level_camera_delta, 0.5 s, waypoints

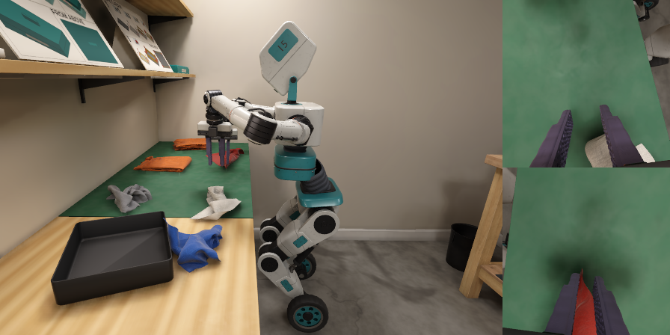R -126 402 1339, 0 100 0, -100 0 -9, 20. L -136 331 1092, 1 99 10, 99 0 -11, 39. Base. Camera 443, 1 31 95, 100 -2 0

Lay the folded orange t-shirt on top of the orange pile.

R433464506489507508531 B500500500
